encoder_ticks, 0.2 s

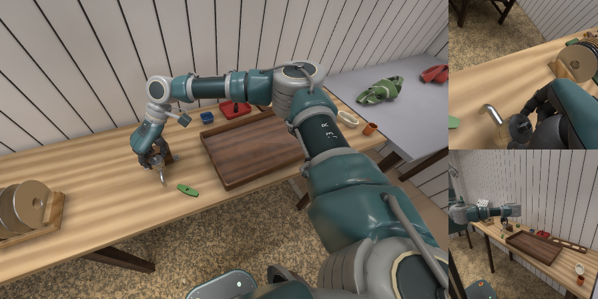R joints 88 24 -99 82 124 -63 -69, 510 55 108, 1 -1 -100, -42 91 -1, 22, tips 15 21 124, 15 72 125, 7 45 63, -10 41 57, -22 41 52. Torso joints 694. Base. Head -21 52. Camera 125 -28 588, 57 -22 -79, -36 -93 0
3049,2325,924,2979,3453,1333,1269,22,15,21,124,15,72,125,7,45,63,-10,41,57,-22,41,52,694,0,0,2048,1809,2641

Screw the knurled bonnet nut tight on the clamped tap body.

3090,2387,866,3108,3341,1530,1592,7,17,43,119,18,48,118,7,46,62,-11,42,56,-22,42,51,694,0,0,2048,1809,2641
